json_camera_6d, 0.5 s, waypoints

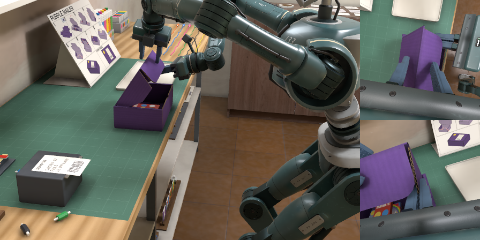R -84 -164 1576, -94 18 28, 21 -35 91, 2. L -96 -203 1488, -12 65 75, 96 27 -8, 42. Base. Camera 615, 3 -91 -41
{"right": {"position": [-0.084, -0.164, 1.576], "rotation": [-0.258, -0.921, -0.291, 0.209, -0.347, 0.914], "gripper": 0.002}, "left": {"position": [-0.096, -0.203, 1.488], "rotation": [0.252, -0.712, 0.655, 0.961, 0.265, -0.081], "gripper": 0.042}, "base": [0.000, 0.000, 0.000]}

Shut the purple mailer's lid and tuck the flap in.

{"right": {"position": [-0.085, -0.165, 1.575], "rotation": [-0.264, -0.918, -0.297, 0.210, -0.355, 0.911], "gripper": 0.022}, "left": {"position": [-0.098, -0.194, 1.491], "rotation": [0.253, -0.711, 0.656, 0.960, 0.268, -0.080], "gripper": 0.042}, "base": [0.000, 0.000, 0.000]}
